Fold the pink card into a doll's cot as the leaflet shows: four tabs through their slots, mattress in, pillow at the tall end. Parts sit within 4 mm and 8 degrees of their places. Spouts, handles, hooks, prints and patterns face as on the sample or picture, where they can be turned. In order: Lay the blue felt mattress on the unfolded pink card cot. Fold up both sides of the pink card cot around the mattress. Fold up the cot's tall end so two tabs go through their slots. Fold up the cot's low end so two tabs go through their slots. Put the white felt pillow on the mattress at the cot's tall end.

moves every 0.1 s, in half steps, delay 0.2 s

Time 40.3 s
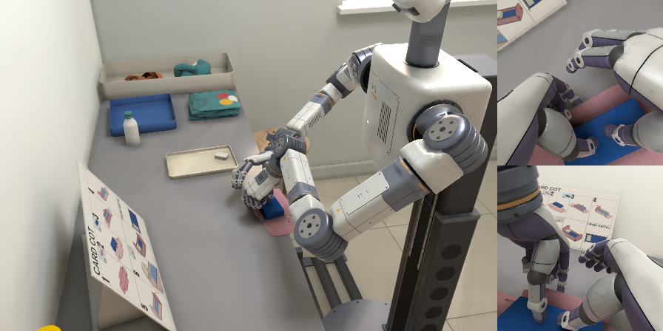C533 R498713542478569431420447473081t516500625i521596625m504596625r488596622l472596607e580667639 L503720535505598521594488533032t515486624i516422625m506456574r490460566l478462559e537679451

R498514506t482489494 Lt499503501
R498504504502498506500t484490494
R504494506500498510500t485490495 Lt499504501
R524486512496498516500t489491496 Li500499500
R550484520494498522500t496492497 Lt499506500i500498500
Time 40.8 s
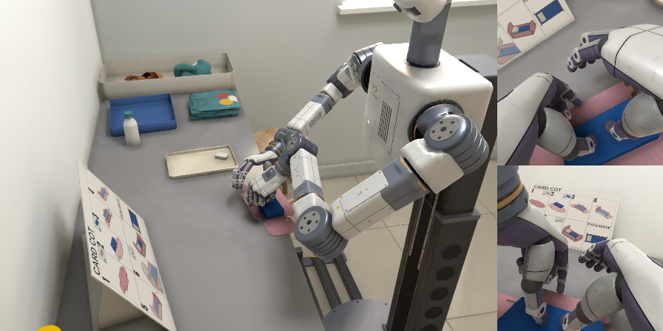C533 R498712542478569431420447472082t510499623i521596625m504596625r488596622l472596607e580667639 L504719535494598517594500534030t515484624i515422625m506456574r490460566l478462559e537679453

R574494526492498526500t501494498
R584508529490498528500t506502502 Lt500506500
R582522529490500526500t509507505 Lt501506501
R572536528490500520500t508508504 Lt501507501
R552548520494498514500
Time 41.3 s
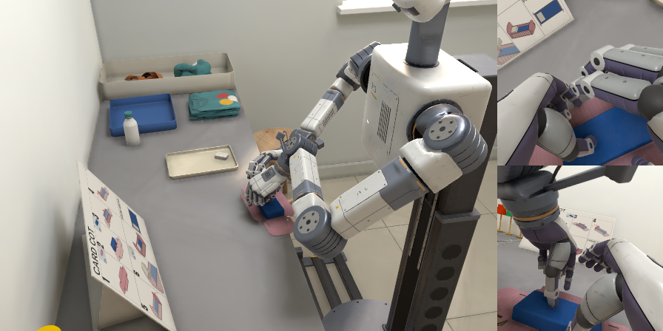C533 R511710547467561428431432475091t504490620i521596625m504596625r488596622l472596607e590660643 L504719536494598517594500534031t514484624i515420625m506456574r490460566l478462559e537679453

R528554512496498508500t504502501 Lt501508501
R502550502t504500501
R484540496 Lt501508501
R474520492500500500500 Lt501509501
R476506492
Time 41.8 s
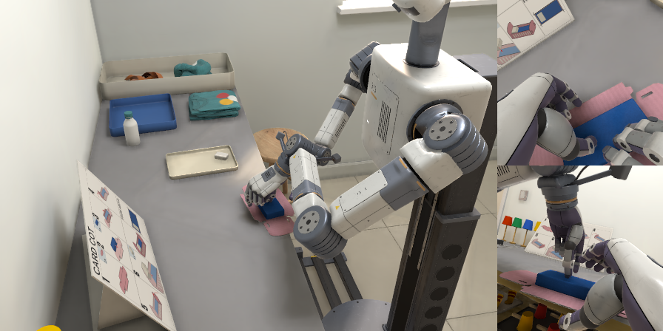C533 R522721551460552425440423478083t514497624i521596625m504596625r488596622l472596607e595664640 L504719535494598517594500534032t515485624i515420625m506456574r490460566l478462559e537679453

R484500496
Lt501509500
hold
R500500502
hold
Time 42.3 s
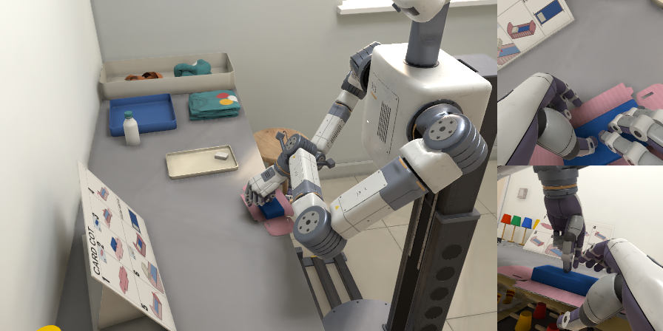C533 R518724549460552425440423478083t515497625i521596625m504596625r488596622l472596607e593668638 L504719535494598517594500534033t515486625i515420625m506456574r490460566l478462559e537679453

hold
hold
R498502502
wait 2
R494492502504500494500t500497500i500503500m500503500r500503500l500503498 L504514500
R488484500508502490500t500490498i500508499m500511500r500511500l500507496 L504512500
R482480496512504484500m500510500r500510500 L502510500t500506500
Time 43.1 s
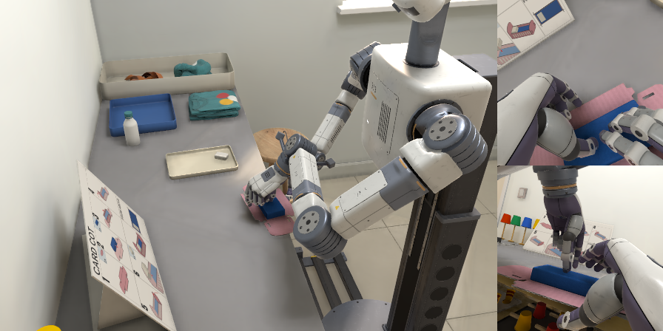C533 R518724550461553425440423478083t515497625i521596625m504596625r488596622l472596606e593668638 L504719535494598517594500534034t515487625i515420625m506456574r490460566l478462559e537679453

R480480492514506478500i500505500 Lt499505500
R478480490516506474500i500503500l499506497 L504510502t499504500
R476480490518506472500i500502500 L506510502t499503500
R476482490520506472500t500503501 L508510502t499502500
R478484488520506472500t500504502 L508510500t499501500
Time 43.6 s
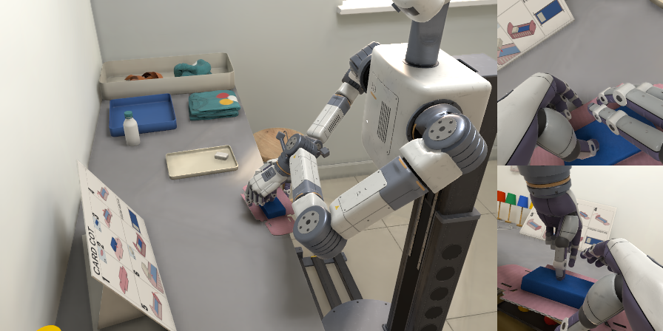C533 R513719548469568433426439472096t515485622i521606624m504606625r488607622l472602603e594664640 L504719536494598517594500534037t516490625i515420625m506456574r490460566l478462559e537679453

R480490490520504470500t501506502 L508510502t499501500
R480496490522504470500e514562452 L506510502t499501500
R478502492522504470500t502508503e494564452 L504510500
R480504492522504470500t502508503 Lt499502500
R482508494520502470500t501508503
